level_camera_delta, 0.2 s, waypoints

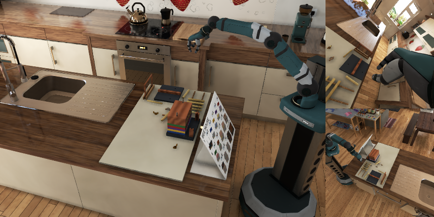R 182 851 1789, -1 100 4, -90 -3 44, 10, tips 15 29 124, 15 64 126, 7 44 74. Base. Camera 1227, -1 59 81, 100 2 0

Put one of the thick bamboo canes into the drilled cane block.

R500500500500500500499t500501500i500500500m500500500 B500500500
